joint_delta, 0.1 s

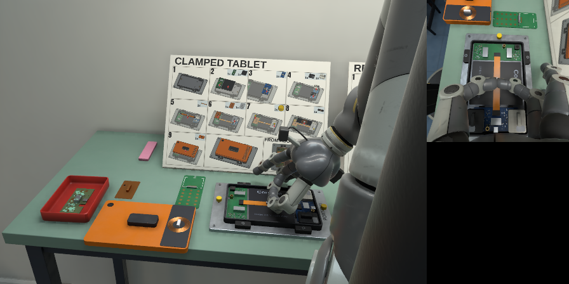R joints 47 18 5 129 28 61 -64, 437 -126 28, 28 53 -80, 88 -47 0, 0, tips 0 -12 156, 30 96 176, 0 6 158, -30 109 168. Torso joints 666. Base. Camera -76 219 476, 82 -33 -46, -36 -93 2

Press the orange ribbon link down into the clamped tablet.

R500509500495496504503501t500502499i500493503m500496498r500492505
